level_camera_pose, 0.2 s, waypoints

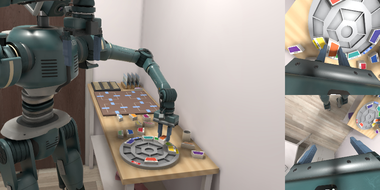R -167 180 847, 0 100 0, 55 0 84, 110. L 143 605 1207, -1 100 -1, -83 0 55, 33. Base. Camera 683, 2 32 95, 100 -7 0
R458545462500600500555500584110 L536651552499600499417500555033 B500500500

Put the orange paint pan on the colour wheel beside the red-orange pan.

L535651537499600499431500573028
